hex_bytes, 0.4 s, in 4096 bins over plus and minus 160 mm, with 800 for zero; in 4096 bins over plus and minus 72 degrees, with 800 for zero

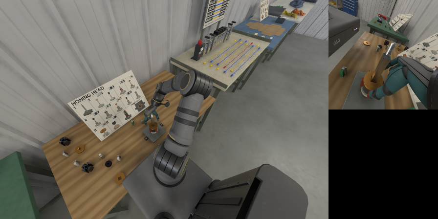R -77 649 398, 15 93 -34, -92 0 -39, 46, tips 12 -1 105, 12 79 106, 5 37 58. Base. Camera 761, 0 80 61, 100 0 0

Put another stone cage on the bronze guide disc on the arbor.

876A4D3AE7338128C36E68008008008008008008007F4824800800800
